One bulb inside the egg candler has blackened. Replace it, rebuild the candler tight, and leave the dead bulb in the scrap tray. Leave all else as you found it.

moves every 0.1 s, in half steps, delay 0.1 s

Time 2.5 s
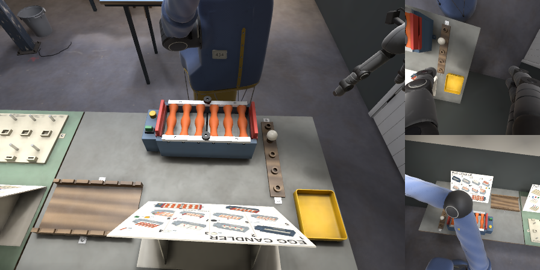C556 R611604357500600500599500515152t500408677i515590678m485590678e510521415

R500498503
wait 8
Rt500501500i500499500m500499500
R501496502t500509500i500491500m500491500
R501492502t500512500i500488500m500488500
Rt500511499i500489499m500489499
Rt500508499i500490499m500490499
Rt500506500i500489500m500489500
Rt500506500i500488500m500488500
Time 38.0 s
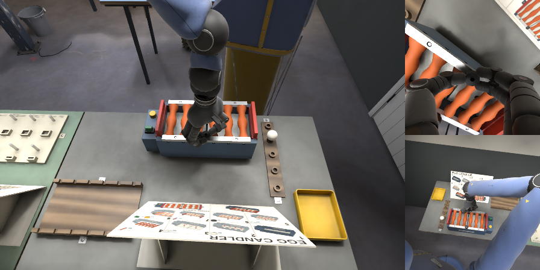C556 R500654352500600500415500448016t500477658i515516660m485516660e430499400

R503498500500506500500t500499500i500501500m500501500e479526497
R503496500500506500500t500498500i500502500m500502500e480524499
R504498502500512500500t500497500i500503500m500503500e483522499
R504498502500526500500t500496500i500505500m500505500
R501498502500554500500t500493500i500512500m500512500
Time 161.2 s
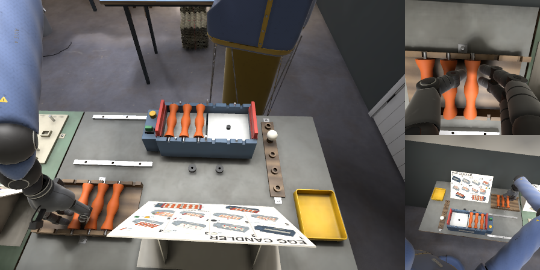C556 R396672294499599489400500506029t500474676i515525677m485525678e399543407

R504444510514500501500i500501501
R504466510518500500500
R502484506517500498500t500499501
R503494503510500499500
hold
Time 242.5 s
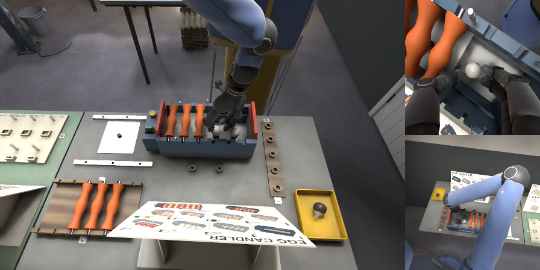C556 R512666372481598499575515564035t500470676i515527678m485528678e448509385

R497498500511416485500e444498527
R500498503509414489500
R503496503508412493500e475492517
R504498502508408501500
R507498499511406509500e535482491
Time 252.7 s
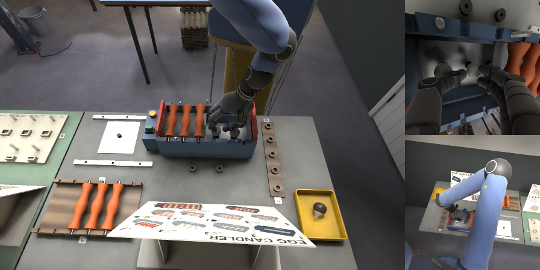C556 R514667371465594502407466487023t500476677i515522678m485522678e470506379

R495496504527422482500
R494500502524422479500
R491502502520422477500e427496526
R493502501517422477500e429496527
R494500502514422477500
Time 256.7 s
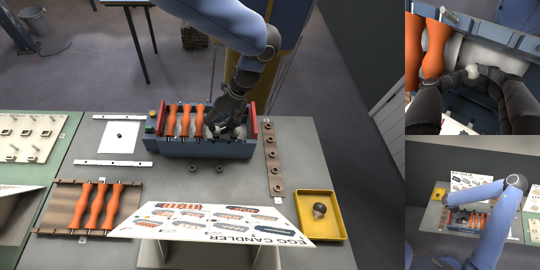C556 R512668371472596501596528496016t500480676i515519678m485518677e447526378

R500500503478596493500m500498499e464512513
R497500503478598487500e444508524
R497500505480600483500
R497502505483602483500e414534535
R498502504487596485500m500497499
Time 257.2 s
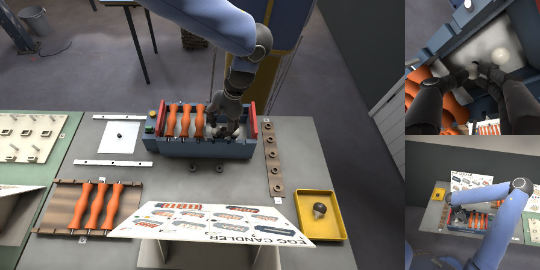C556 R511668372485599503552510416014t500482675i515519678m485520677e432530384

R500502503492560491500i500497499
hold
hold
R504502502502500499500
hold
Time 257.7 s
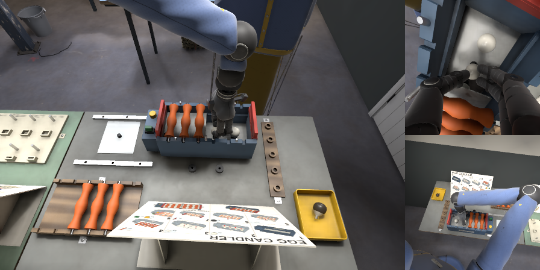C556 R511668372490599503528506404014t500483675i515519678m485519677e426533387

R503504503500500500500i500497499
hold
R503502503m500498499
R503498503500498500500i500499500m500499500
R503496503500494500500t500499500i500501500m500501500
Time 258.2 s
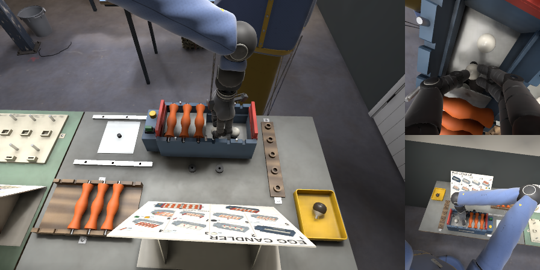C556 R511668372490599503528506404014t500483675i515519678m485519677e426533387

R503494503500484500500t500498500i500503500m500502500
R504492502503472503500e515486495
R508492501508442509500t500497500e542474482
R510496499513412515500t500497501e567470471
R508500501519400518500t500497501i500501500e582472466
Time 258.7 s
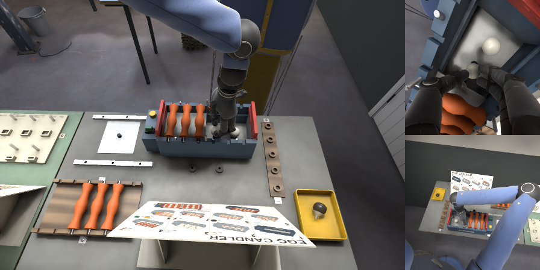C556 R512667372483599503567514427019t500480675i515521678m485521677e436527383

R508498501520400517500t500497501
R507498499522402513500t500498501m500501501e564478479
R503498500522406507500
R501498502521408500500e507484502
R498498501520410493500
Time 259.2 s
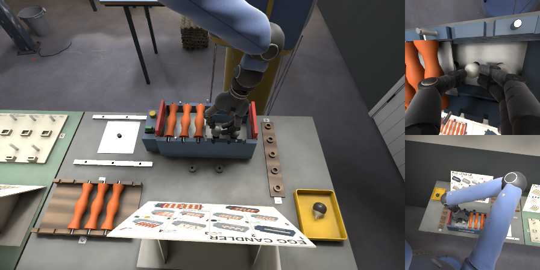C556 R513667372473596500595527513023t500477677i515522678m485522678e449521379

R498496501519414489500e462490520
R496496501517418486500
R498498501514418485500e438496530
R498498501511418485500
R498496501509420487500e444500530
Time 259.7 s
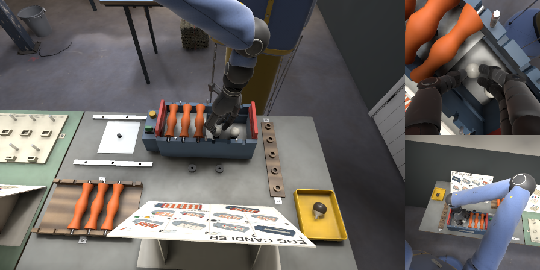C556 R512667371484599498563512576023t500477677i515522678m485522678e437519385

R498496501511416491500
R501498502509410498500e486492512
R506500500510406505500
R511498501513402512500e548480482
R514498501517400520500e583470471
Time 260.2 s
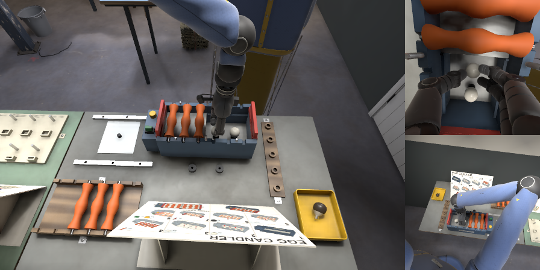C556 R512667371489599498484500599023t500477677i515522678m485522678e439515386

R514500501521400524500e607470465
R513500500525400526500e614476467
R511502501529402525500e611482470
R510500502533404519500e595486479
R507498502535408512500e563486490
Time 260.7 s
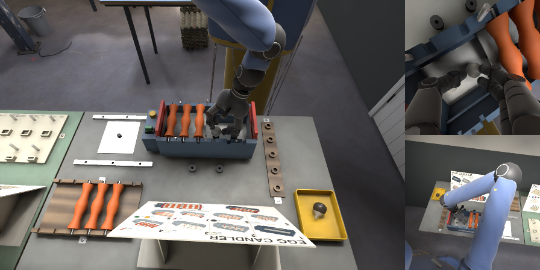C556 R514667371468595501414471541023t500477677i515522678m485522678e468508378

R503498503535412504500
R498498501532416494500
R497496503529418488500e471484515
R494498502527422482500
R493500504524424479500e435490522
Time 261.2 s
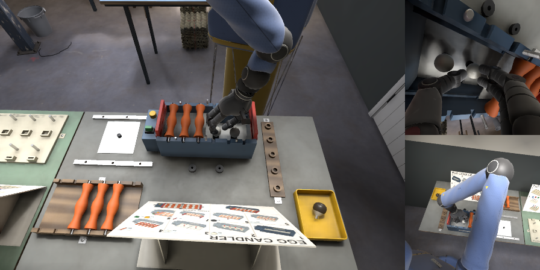C556 R514667372470595502414474456023t500477677i515522678m485522678e466504381

R491500502520424477500e429494525
R494500500517422477500e427498526
R494502502516420478500
R497502503510444484500
R501498502503478492500
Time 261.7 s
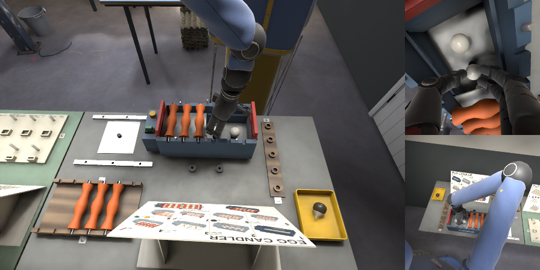C556 R512668372487599503464498407023t500477677i515522678m485522678e450503387

R503498500
R503498500500500500500
Rt500502500i500499500
R504500502498502501500t500502499m500498499
R504500502500504503500t500505498i500496499m500495498
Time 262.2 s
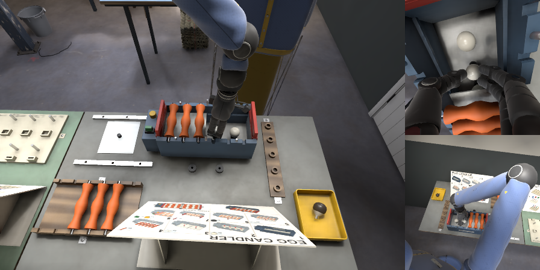C556 R512668372489599503468500405022t500477677i515522678m485522678e449503387

R504500502498512504500i500497499m500495499
R504500502497520505500i500497499m500495499
R507500502494540511500e501536480
R508500501487566519500e504560468
R511502501483578523500
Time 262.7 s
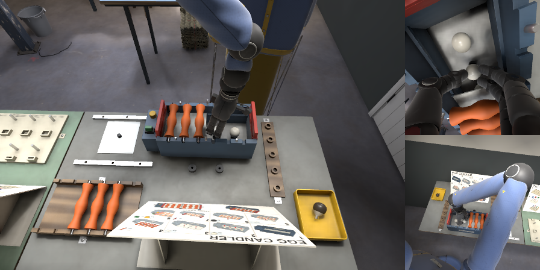C556 R512668372483598503446493416019t500480675i515521678m485522678e452509383

R511504501478580524500
R511504501476580524500
R510502502473580521500
R507502502468582515500
R504502502465584509500t500501500i500496499m500494498e511518488
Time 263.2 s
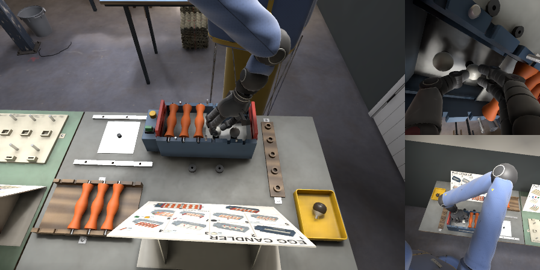C556 R514669372465594502408466480017t500482674i515521678m485522678e465515376

R501500502465586499500i500497499m500495498
R498500501465590490500t500500501
R496500501466594482500m500496499e414522519
R494500502468598478500
R494500502472600474500
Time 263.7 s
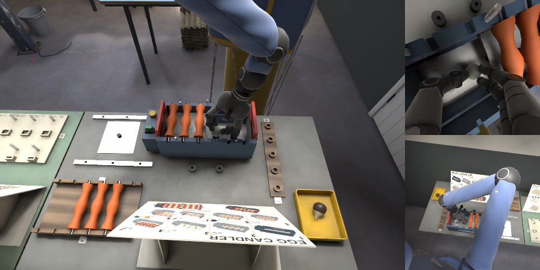C556 R513669371473596500428480566018t500481676i515521677m485521678e450519379

R493500501476602473500t500502499e381536542
R494500502480604477500
R497500500486602483500e427532529
R500500500488596492500
R503500500489592499500
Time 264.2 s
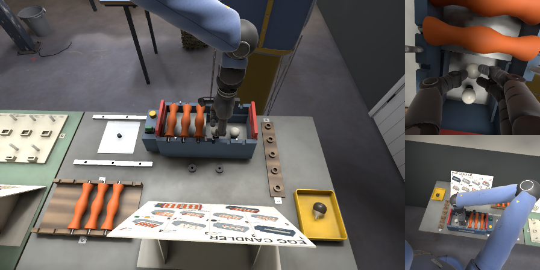C556 R511668371490600498522504598018t500480676i515521677m485520678e429527387

R506502500490586506500e521510485
R507502502489584512500
R507502502487584516500
R507502502486582517500t500503499m500498499e553506470
R507502502485582516500
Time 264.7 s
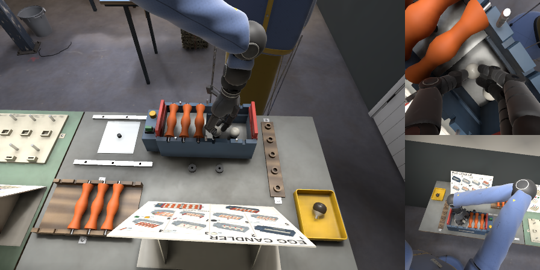C556 R512669371478598499584519551017t500480676i515520677m485518677e440528380

R505500503482582513500e555482481
R504500505479584510500e550470488
R503500503480586504500i500498500
R500500503479590497500e471516506
R497500503478596490500e455504518
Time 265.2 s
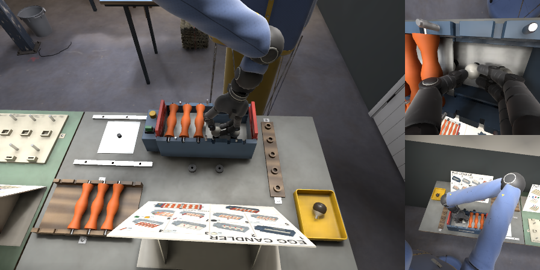C556 R512669371472596502594527479016t500479676i515519677m485518677e446526378

R497500505478600484500e434508528
R497500505480602483500t500502500i500498499
R498500504484602482500m500496499e412538536
R500500503490582485500
R500502503496542493500
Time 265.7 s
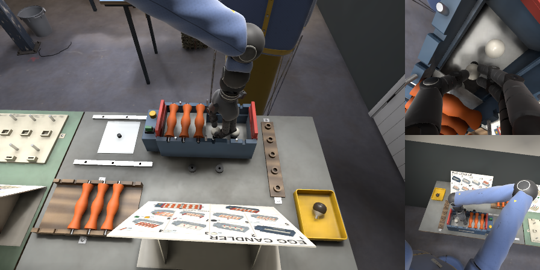C556 R511669372488599503538507408015t500482675i515519677m485520678e428530386

R503502503
hold
hold
R503498503500496500500i500499500m500497499
R503494503500492500500i500499500m500499500
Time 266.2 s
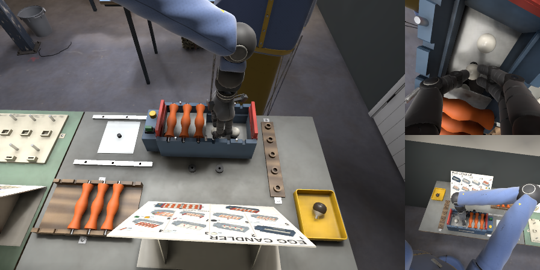C556 R511668372490599503529506404015t500482675i515519677m485520678e427531387

R504492502501486502500t500499500i500502500m500502500
R504492502503472503500i500502500
R506494500508442509500t500497500e541478483
R508496501513412515500t500496501i500502501
R513498500517400517500e583470468
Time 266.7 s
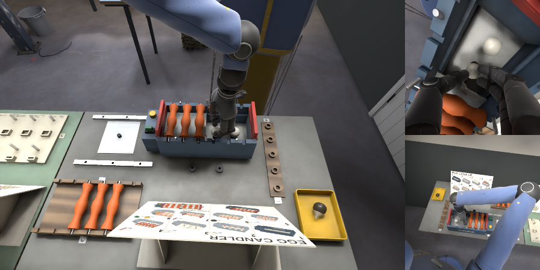C556 R512667372483598503566514427019t500479675i515520677m485522678e437526383

R510500499520400517500e583472471
R506498500522402513500t500498501e562478480
R501498502522404507500
R498498501521408500500e510486502
R500498500520412493500
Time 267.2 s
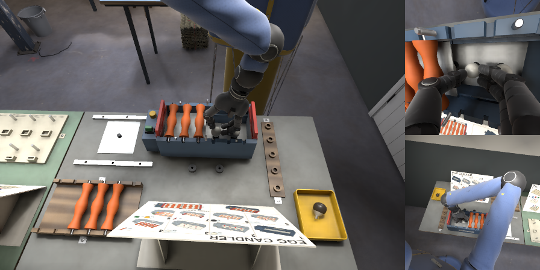C556 R513668372472596501596528504022t500477677i515521678m485522678e451520379

R498496501519416489500e462490520
R497496503517418486500
R498496501513418484500e437496531
R497498500511418485500
R497498500511418488500e447498527
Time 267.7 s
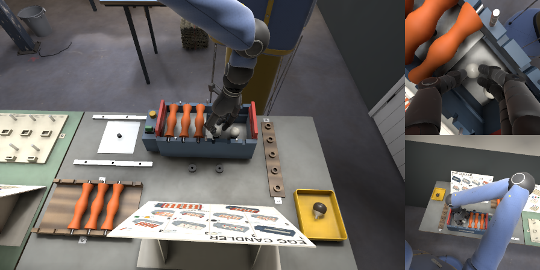C556 R512667371486599497558510581022t500477677i515521678m485522678e438517385

R501498502511416491500
R504496502509412498500e485492510
R504498502510406505500e517484498
R508500501513402512500
R513498500517400520500e581474472
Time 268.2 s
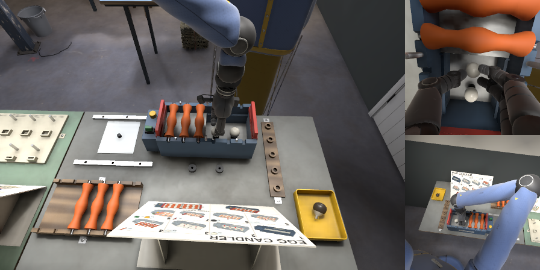C556 R512667371487599498475499597022t500477677i515521678m485522678e440514386

R514500501521400524500e609470467
R514500501525400526500e617474467
R513500502529402525500e613484471
R508500503533404519500e596486480
R506500500535408512500e566486491
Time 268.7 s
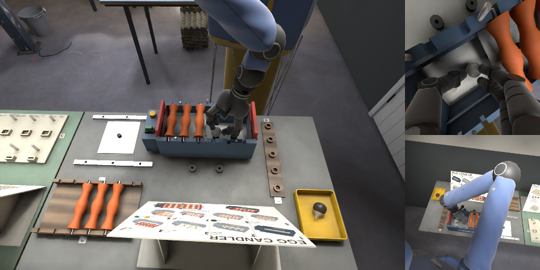C556 R514668372467594501411468532022t500477677i515521678m485522678e470507378

R503498500535412504500
R500498503532416494500
R497496503531420487500e471482515
R494498502527422482500
R494498502523422480500
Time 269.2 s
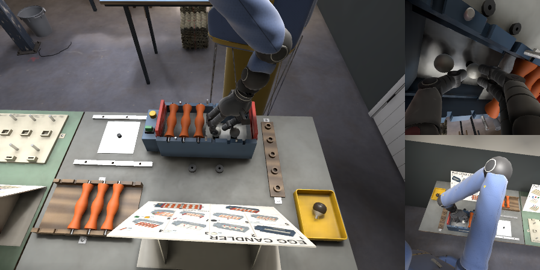C556 R514668372471596502417476449023t500477677i515521678m485522678e469502381

R493500504520422477500
R493502501517422477500e427496526
R494504502514422477500
R497500503510444484500
R501498502505476493500
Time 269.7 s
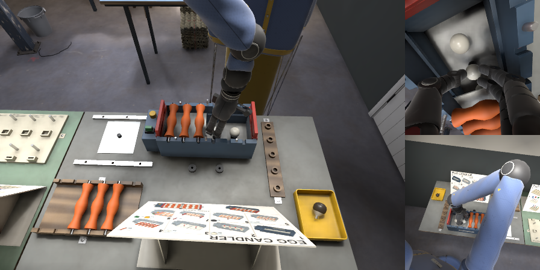C556 R512669372488599503467499406023t500477677i515522678m485522678e453501387

hold
hold
R503500500498504501500t500502500i500498500m500501500
R501500502500506503500t500503499m500499500
R503498503498514504500t500505498i500496499m500497499
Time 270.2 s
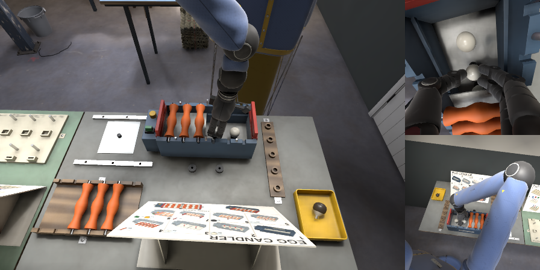C556 R512669372488599503467499406022t500478677i515521678m485523678e453501387

R504500502495526507500m500496499
R507500502491548513500e498546476
R508500501487570522500i500496498m500495499e508562464
R510502499483580523500t500504499m500496499
R511502501478580524500i500495498m500496499
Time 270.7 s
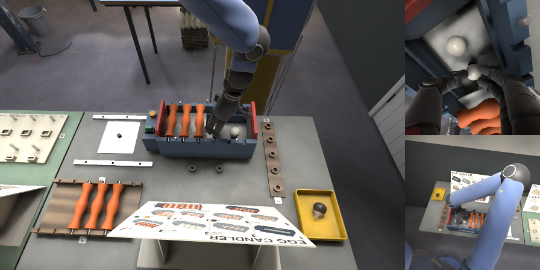C556 R512669372478597503431487429018t500480675i515521678m485521678e457509381

R511502501473580524500t500502500i500497499m500497499
R508504501469580519500i500496499e551520477
R507504502468582515500
R503502503467586505500
R500500503465588496500e466520500
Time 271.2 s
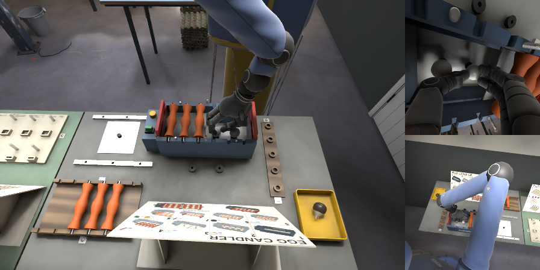C556 R514670371463593501407463503017t500483675i515521678m485522678e467514376

R497500503464590489500
R496498501466594482500
R494500502469598474500e383526533
R493500504472600471500
R493498501478602474500
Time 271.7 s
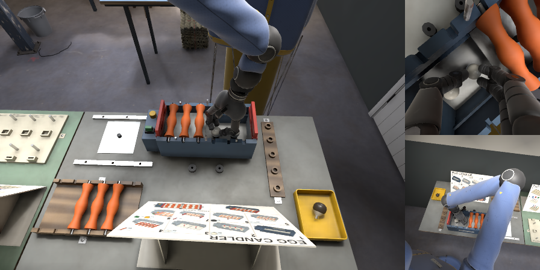C556 R512669371481598498453493588019t500480676i515521678m485520677e443520382

R496500501483604478500e408538534
R498502501485600486500
R501500502489594496500
R503502500491590502500e500518494
R506502500489586509500
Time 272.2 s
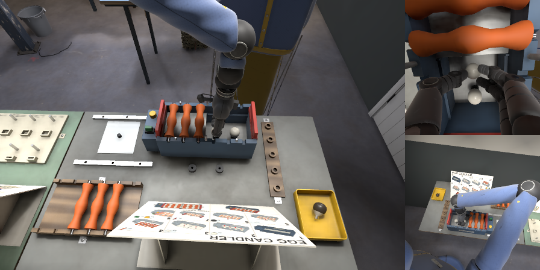C556 R511669371489599498542507590017t500480676i515520678m485519677e432526386

R506502500488584513500
R506502500486582515500e547506472
R504502502486582515500
R507500502485582516500
R505500503482584513500e535510480
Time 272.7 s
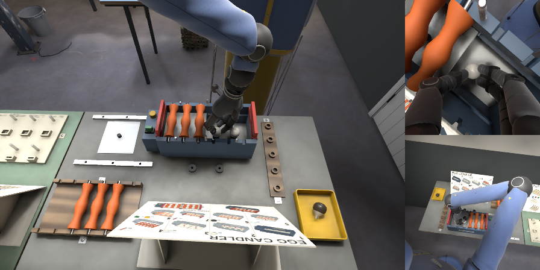C556 R512669371475597500592524532017t500480676i515520678m485519677e444528378

R504502502478588508500t500503499e531492489
R503500503477590501500e517476501
R501498504478590496500
R498500504480594489500e440518520
R494500502480598483500
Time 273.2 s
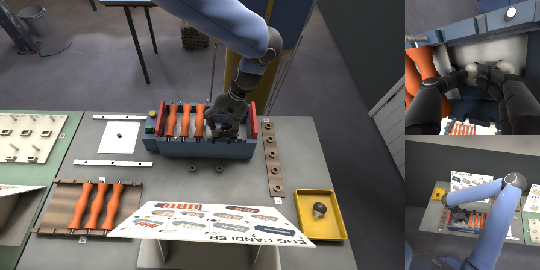C556 R512669372475597502587523456016t500480675i515517677m485519677e443526379

R496500501481602482500m500498500e409534536
R497500503486602483500i500498500
R498500501491572489500m500496499
R501502502496530495500m500497499
hold
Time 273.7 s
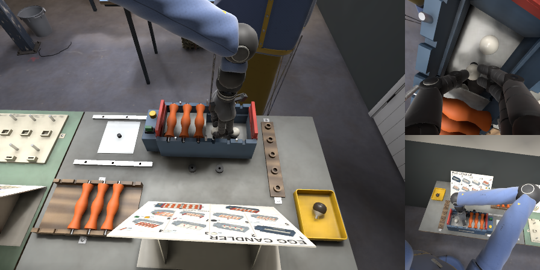C556 R511669372490599503529506405016t500481675i515519678m485521678e427533386

hold
R501498502500498500500t500501500i500498499m500498499
R501494502500494500500i500499500m500499500
R504492502501484502500t500499500i500501500m500501500
R504490502503472503500t500497500i500503500m500503500e513484497
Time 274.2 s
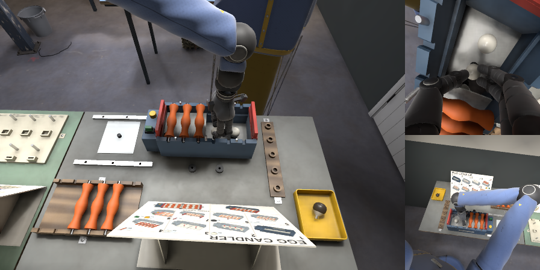C556 R511669372490599503531506405016t500481675i515519678m485520677e427532386

R507492499508442509500t500492500i500508500m500508500e541474483
R508498501513420515500t500491501i500508500e567472471
R508508501509444516500t500493501i500506500e572478470
R504514499503480513500t500496501e561484476
R500514500e539486487
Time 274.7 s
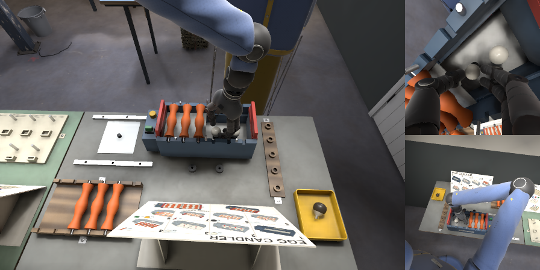C556 R512670372478597503570518431034t500471676i515528678m485528678e443525380

R497512503500500503500e520488496
R500506503t500499500e509498498
Re502504499
R503498500
hold
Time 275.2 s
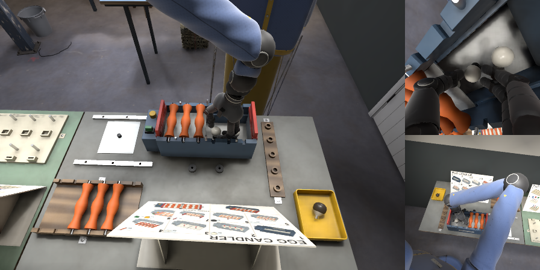C556 R512672372477597503570519431035t500470676i515528678m485528678e446523379

Rt500504500i500496500m500497500
Ri500495500m500491500
Rt500499500i500495500m500496500
Rt500499500i500495500m500501500
Ri500495500
Rt500508498i500496499m500494499
Rt500514496i500492497m500489497
Rt500510497i500495497m500493498
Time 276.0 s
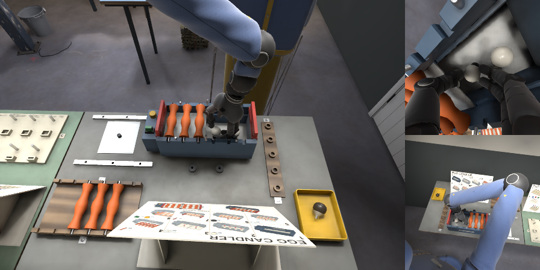C556 R512672372477597503570519431028t500472676i515522678m485524678e446523379

R501498502500502500500t500510497i500493497m500492498
R501498502496512498500t500512496i500492497m500491497
R501500502495524497500t500513496i500491497m500490497
R501500502493536495500t500515495i500490496m500488496e468512509
R501498502491544492500t500516495i500488496m500486496
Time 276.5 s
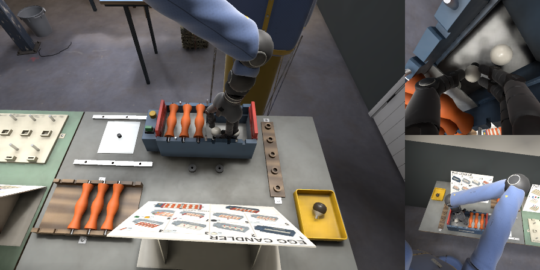C556 R511672372479598503558515420027t500474676i515521677m485524678e442525380

R501500502491548492500t500518494i500487495m500485495
R501500502492548497500e471514509
R503500500493542498500m500484494
R503500500494532500500t500516494m500483494
R500500500496518501500
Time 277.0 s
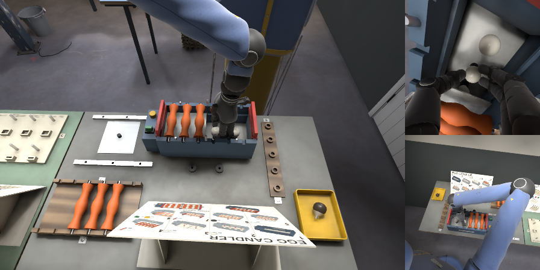C556 R512672372484599504524508403025t500475676i515519677m485525678e437528382

Ri500490497m500482494
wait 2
Rt500508497i500495498m500490497
Rt500500499i500500499m500499500
Rt500499500i500502500m500501500
Rt500498500i500503500m500503500
